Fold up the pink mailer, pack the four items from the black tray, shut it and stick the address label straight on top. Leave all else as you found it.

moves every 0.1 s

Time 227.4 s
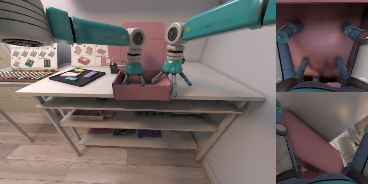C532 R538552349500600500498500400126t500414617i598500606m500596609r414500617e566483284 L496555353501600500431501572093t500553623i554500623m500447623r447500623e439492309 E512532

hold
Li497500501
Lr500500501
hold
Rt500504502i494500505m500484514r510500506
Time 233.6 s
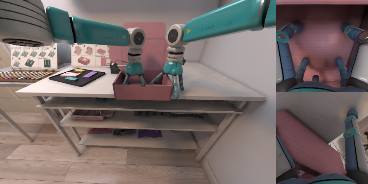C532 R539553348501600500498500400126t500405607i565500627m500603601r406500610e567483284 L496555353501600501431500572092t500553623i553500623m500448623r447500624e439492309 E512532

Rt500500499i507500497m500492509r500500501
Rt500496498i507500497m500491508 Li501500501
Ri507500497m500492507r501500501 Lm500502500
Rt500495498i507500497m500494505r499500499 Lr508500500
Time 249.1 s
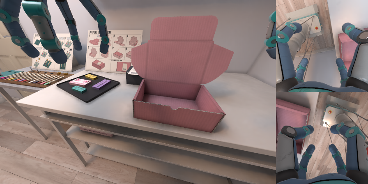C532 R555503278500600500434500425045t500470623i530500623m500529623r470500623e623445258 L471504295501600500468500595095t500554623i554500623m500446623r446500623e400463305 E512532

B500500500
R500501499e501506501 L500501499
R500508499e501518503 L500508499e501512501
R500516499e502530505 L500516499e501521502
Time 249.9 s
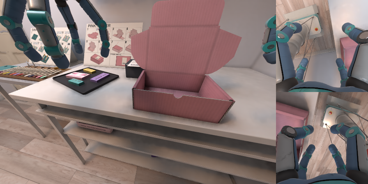C532 R555505278500600500434500425045t500470623i530500623m500529623r470500623e624452261 L471505295501600500468500595095t500554623i554500623m500446623r446500623e401464306 E512532

R500519499e501528504 L500519499e500523503
R499518499e500527504 L500518499e501521503
R499517499e500529504 L500517499e501522503
R500513499e500528504 L500513499e502520503
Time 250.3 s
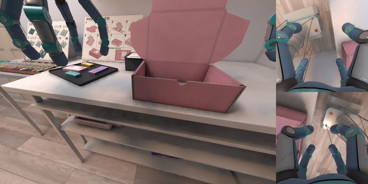C532 R554503278500600500434500425045t500470623i530500623m500529623r470500623e624455263 L471504295501600500468500595095t500554623i554500623m500446623r446500623e401464307 E512532

R500506499e500518503 L500505499e501511502
R500500499e501507501
hold
hold
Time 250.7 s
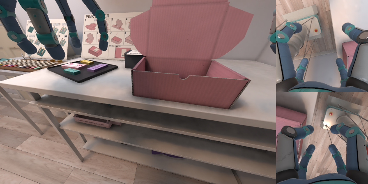C532 R555502278500600500434500425045t500470623i530500623m500529623r470500623e624457263 L471502295501600500468500595095t500554623i554500623m500446623r446500623e401464308 E512532

hold
L487503519500511500500e482495491
L474507538500523500500e466497483
L467508547500527500500e465502481
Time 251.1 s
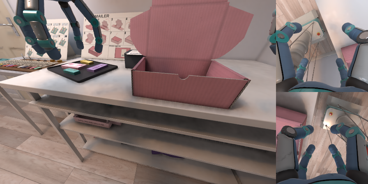C532 R555502278500600500434500425045t500470623i530500623m500529623r470500623e624457263 L464505305501600500488500599095t500554623i554500623m500446623r446500623e394464304 E512532

L468508547500528500500
L470508547500528500500
L469507547500528500500
L469507547501528500500
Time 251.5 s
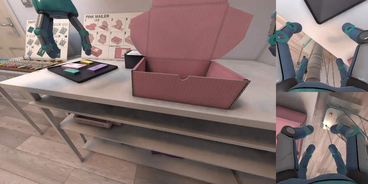C532 R555502278500600500434500425045t500470623i530500623m500529623r470500623e624457263 L450509326500600499528501596095t500554623i554500623m500446623r446500623e385466298 E512532

L469507546501529500500
L469508546500528500500
L469508547500528500500
L470508547501528500500
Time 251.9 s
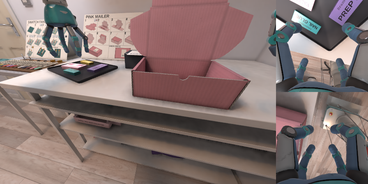C532 R555502278500600500434500425045t500470623i530500623m500529623r470500623e624457263 L436512346500600499565501576095t500554623i554500623m500446623r446500623e384468297 E512532

L470507546501528500500
L469507546501529500500
L471506543500527500500
L482503527500517500500
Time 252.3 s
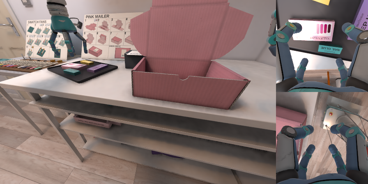C532 R555502278500600500434500425045t500470623i530500623m500529623r470500623e624457263 L424516365500600499588500547095t500554623i554500623m500446623r446500623e389470301 E512532

L494500509
hold
hold
hold
hold
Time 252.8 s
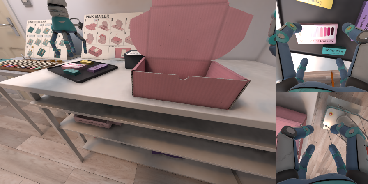C532 R555502278500600500434500425045t500470623i530500623m500529623r470500623e624457263 L423516366500600499590500544095t500554623i554500623m500446623r446500623e390470302 E512532

L498517498501499500500
L496534497501498500500
L496534497
L499523499
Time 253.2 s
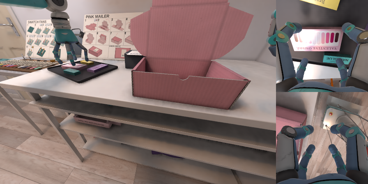C532 R555502278500600500434500425045t500470623i530500623m500529623r470500623e624457263 L422525365500600500589500546095t500554623i554500623m500446623r446500623e389475301 E512532

L501518499500500500500
L500517499
L499510499
L499505498
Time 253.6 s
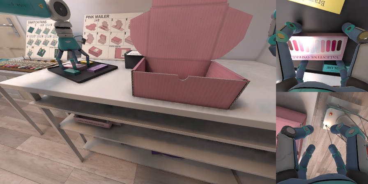C532 R555502278500600500434500425045t500470623i530500623m500529623r470500623e624457264 L422532366500600500589500546095t500554623i554500623m500446623r445500623e389477301 E512532

hold
hold
Lt500491500i491500500m500508500r509500500
Lt500488500i487500500m500512500r513500500
Lt500489500
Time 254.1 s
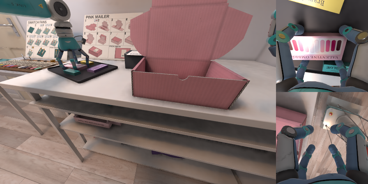C532 R555503278500600500434500425045t500470623i530500623m500529623r470500623e624457264 L422532365500600500589500546082t500547623i548500623m500451623r451500623e389477301 E512532

Li489500500m500512500r512500500
L499505499t500503500i495500500m500505500r505500500
Lt500496500i486500499m500514499r515500499
Lt500489498i477500496m500523496r524500496
Lt500486498i474500495m500525495r525500495
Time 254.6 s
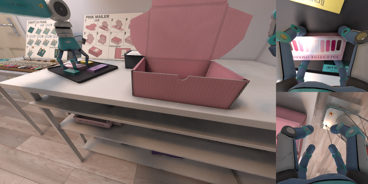C532 R555503278500600500434500425045t500470623i530500623m500529623r470500623e624457263 L422532366500600500589500546077t500546623i545500622m500455623r455500622e389477301 E512532

Lt500486498m500523496r523500496
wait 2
L499488499i476501496r522501497
L499471499499501500500
L502454499500508500500
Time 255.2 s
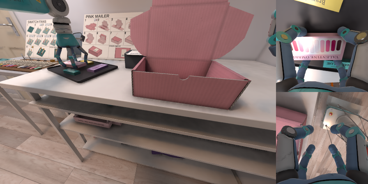C532 R555502278500600500434500425045t500470623i530500623m500529623r470500623e624457263 L422527365500600500589500546077t500545623i544500623m500455623r456500623e389475300 E512532

L508451494500517500500
L524465483500524500500i476501495r522501496
L541483472500528499500i476501495r522501496
L549492466499530500500i476501495m501522496r522501496
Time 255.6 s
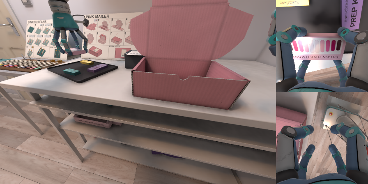C532 R555502278500600500434500425045t500470623i530500623m500529623r470500623e624457263 L432513359500600500599500515076t500545623i544500623m500455623r456500623e389469301 E512532

L551493464499531500500i476502495m501522496r522502496
L551493464500531499500i476502495m501522496r522502496
L550493465500530499500i476502495m501522496r522502496
L550493465499530500500i476502495m501522496r522502496
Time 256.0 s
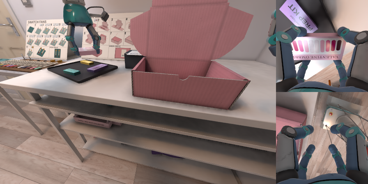C532 R555502278500600500434500425045t500470623i530500623m500529623r470500623e624457263 L454511344500600500595500469076t500545623i544500623m500455623r456500623e394469304 E512532

L551493465499530500500i476502495m501522496r522502496
L551493465499530500500i476502495m501522496r522502496
L550492465500530499500i476502495m501522496r522502496e533492512
L551493466500529499500i476503495m501522496r522503496e536486511
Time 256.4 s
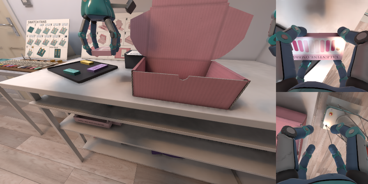C532 R555503278500600500434500425045t500470623i530500623m500529623r470500623e624457263 L476508330500600500572500431076t500545623i544500623m500455623r456500623e408468310 E512532

L551494469500526500500i476503495m501522496r522503496e542489510
L555496476500516500500i476503495m501522496r522503496
L558497484i476503495m501522496r522503496
L560499487i476503495m501522496r522503496
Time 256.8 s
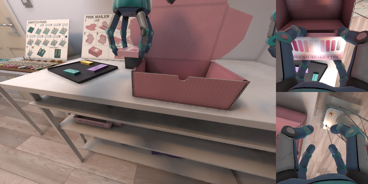C532 R555503278500600500434500425045t500470623i530500623m500529623r470500623e624457263 L500507320499600500552500415076t500545623i544500623m500455623r456500623e429465314 E512532

L560499487i476503495m502522496r522503496
L560498487i476503495m502522496r522503496
L558499487i476503495m502522496r522504496
L551507489i476504495m502522496r522504496
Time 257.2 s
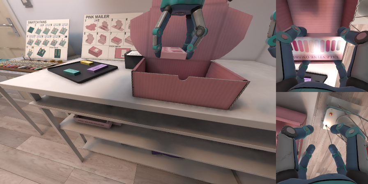C532 R555503278500600500434500425045t500470623i530500623m500529623r470500623e624457263 L526508315499600500553500415076t500545623i544500623m500455623r456500623e455464311 E512532

L542516491i476504495m502522496r522504496
L529525493i476504495m502522496r522504496
L518531495i476504495m502522496r522504496
L508537498i476504495m502522496r522504496
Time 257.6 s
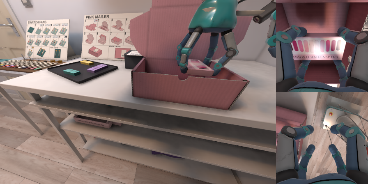C532 R555503278500600500434500425045t500470623i530500623m500529623r470500623e624457263 L540518312499600500553500415076t500545623i544500623m500455623r456500623e468468306 E512532

L502539499i476504495m502522496r522504496
L499529499i476504495m502522496r522504496
L499516499i476504495m502522496r522504495
L500509499i476504495m502522496r522504495
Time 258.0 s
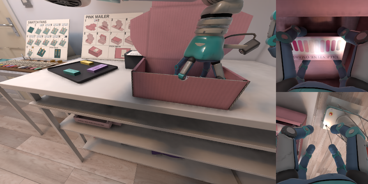C532 R555503278500600500434500425045t500470623i530500623m500529623r470500623e624457263 L540531312499600500553500415076t500545623i544500623m500455623r456500623e468475305 E512532

L500507499i476504495m502522497r522504496
L499504499i476504495m502521497r521504496
L499501499i476504495m502521496r521505496
Li476505495m502521496r521505496
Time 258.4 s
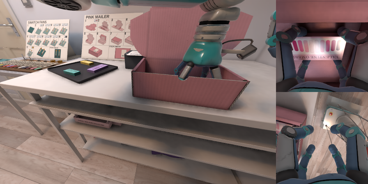C532 R555503278500600500434500425045t500470623i530500623m500529623r470500623e624457263 L540533312500600501553500415077t500545623i544500623m500455623r456500623e468476305 E512532

Li476505495m502521496r521505496
L500499499500500500500i476505495m502521496r521505496
Li476505495m502521496r521505496
Li476505495m502521496r521505496
Lt500486498i476505495m502521496r521505496
Lt500488499i479503496m502518497r518503497
Lt500495499i491502499m501508499r508502499
Lt500501500i501500500m500499500r499500500
Lt500502500i502500500m500498500r499500500
Lt500503500i502500500m500498500r498500500
Lt500504500i503500500m500497500r497500500
Lt500509500i510500500m500491500r490500500
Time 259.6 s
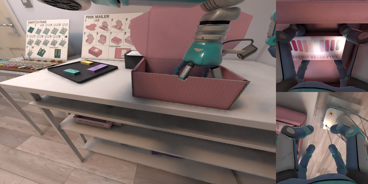C532 R555503278500600500434500425045t500470623i530500623m500529623r470500623e624457263 L540533312500600500553500415086t500550623i548500622m500451623r452500623e468476305 E512532

Lt500508500i511500500m500490500r490500500
Lt500504500i510500500m500490500r494500500
Li506500500m500497500
L500498500m500501500
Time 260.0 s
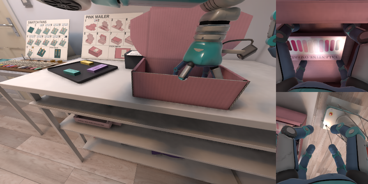C532 R555503278500600500434500425045t500470623i530500623m500529623r470500623e624457263 L540533312500600500553500415101t500556623i559500623m500442623r444500623e468476305 E512532

L499487500
L499475499i499500500m500502500
L500478499i497500500
L500490499i496500500
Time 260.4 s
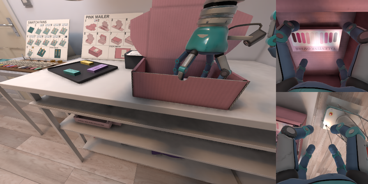C532 R555503278500600500434500425045t500470623i530500623m500529623r470500623e624457263 L540526312500600500553500415099t500556623i558500623m500444623r444500623e468473306 E512532

hold
hold
L500473499i500500501m500499500
L497451500
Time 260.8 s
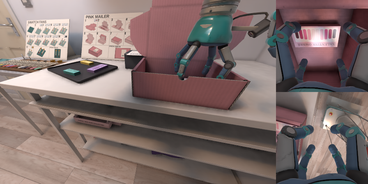C532 R555503278500600500434500425045t500470623i530500623m500529623r470500623e624457263 L540519312500600500553500415099t500556623i556500623m500444623r444500623e468470306 E512532

L480457502
L460476504499500500500
L446489506
L441493506
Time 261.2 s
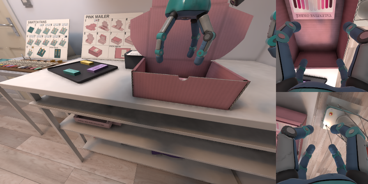C532 R555503278500600500434500425045t500470623i530500623m500529623r470500623e624457263 L526510314501600500553500415099t500556623i556500624m500444623r444500623e454464311 E512532

L440495506
L440495506
L440495506
L441494507499501501500
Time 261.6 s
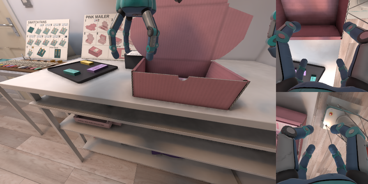C532 R555503278500600500434500425045t500470623i530500623m500529623r470500623e624457263 L497508317501600500553500415099t500556623i556500624m500444623r444500623e428464314 E512532

L444495512
L450497520500502501500
L460499534500503501500
L468500546500504500500
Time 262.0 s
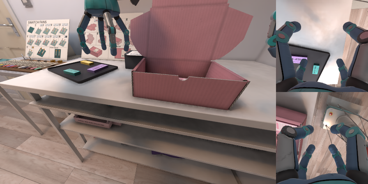C532 R555503278500600500434500425045t500470623i530500623m500529623r470500623e624457263 L477507328500600500549500413099t500556623i556500624m500444623r444500623e408464310 E512532

R500499499 L471501552500505500500
L472501553500505500500
L471500553500505500500
L471503551500506500500
